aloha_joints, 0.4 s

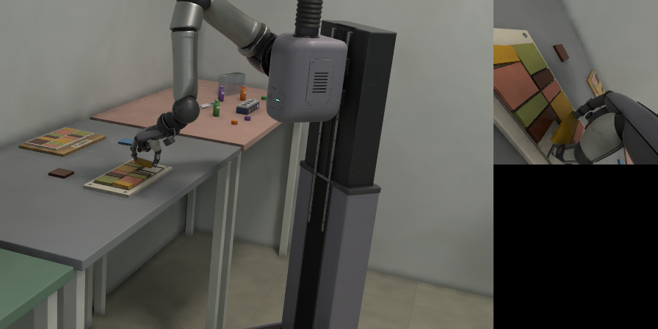R joints 127 -1 20 124 76 58 -27, 413 -157 47, -5 -22 -97, 71 -69 12, 28, tips 12 12 104, 12 67 105, 5 37 53, -8 36 47. Torso joints 769. Base. Camera 969 1488 605, -44 -84 -30, -89 44 9
[2.218, -0.012, 0.346, 2.163, 1.325, 1.018, -0.473, 0.35, 0.012, 0.012, 0.104, 0.012, 0.067, 0.105, 0.005, 0.037, 0.053, -0.008, 0.036, 0.047, 0.769, 0.000, 0.000, 0.000]

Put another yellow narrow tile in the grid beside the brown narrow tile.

[2.174, -0.025, 0.335, 2.155, 1.288, 1.022, -0.419, 0.15, 0.013, 0.026, 0.102, 0.013, 0.054, 0.104, 0.005, 0.037, 0.054, -0.008, 0.035, 0.047, 0.769, 0.000, 0.000, 0.000]
